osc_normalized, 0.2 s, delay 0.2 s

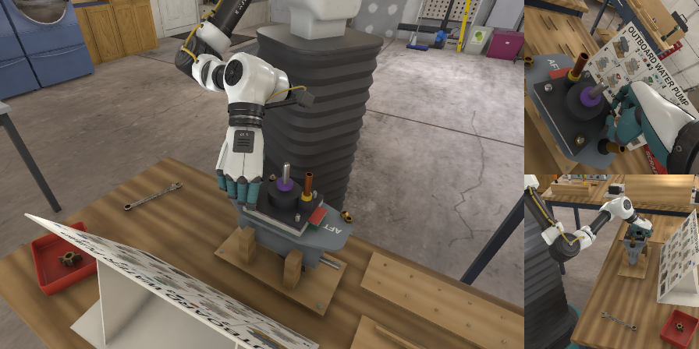R 418 -459 192, 0 0 -100, 85 -53 0, 5, tips 18 32 107, 19 61 107, 6 43 72, -10 40 63, -21 39 58. Base. Camera 781 -631 562, -70 38 -61, 47 88 1

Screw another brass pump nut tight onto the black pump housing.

[0.006, 0.002, -0.001, 0.010, -0.007, -0.058, 1.00, 0.006, 0.078, -0.030, 0.010, -0.040, -0.032, 0.000, -0.001, -0.021, 0.000, 0.000, -0.020, 0.005, 0.000, -0.020, 0.000, 0.000, 0.001]
